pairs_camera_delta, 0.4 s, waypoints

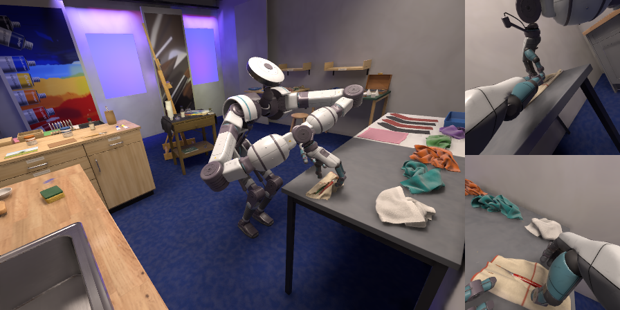R 452 108 995, 23 83 50, 67 24 -70, 66, tips 21 15 153, 30 101 155, 5 101 155. L 446 85 1219, 16 99 -1, -13 3 99, 35, tips 73 -128 92, 37 -177 119, 6 -189 126. Base. Camera 1407, -8 -91 -41

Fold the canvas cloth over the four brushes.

R: position x=+3 y=-14 z=-19 rotation rx=+12.5 ry=-9.2 rz=+9.4 grip=-1 thumb thumb_x=+0 thumb_y=+0 thumb_z=+0 index index_x=+0 index_y=+0 index_z=+0 middle middle_x=+0 middle_y=+0 middle_z=+0 | L: position x=+0 y=+0 z=+0 grip=+1 thumb thumb_x=+0 thumb_y=+0 thumb_z=+0 index index_x=+0 index_y=+0 index_z=+0
